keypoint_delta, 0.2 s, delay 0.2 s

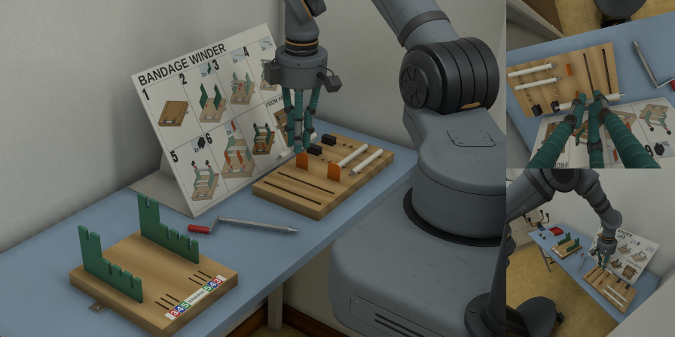R 94 657 1265, 1 100 1, -14 1 -99, 19. Base. Camera 766, 0 49 87, 100 0 0

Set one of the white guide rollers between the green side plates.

R432487426498501478503500515 B500500500
